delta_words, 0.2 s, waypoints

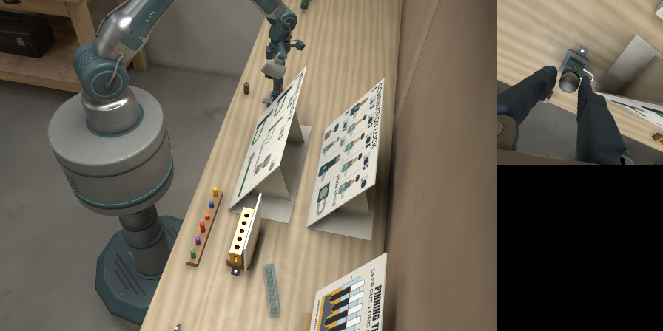R 94 1073 1279, 0 100 1, -1 1 -100, 39. Base. Camera 1200, -1 77 64, 100 1 0

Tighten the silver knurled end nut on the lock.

R left 2 away 3 tipaway 0 close 22 B500499500
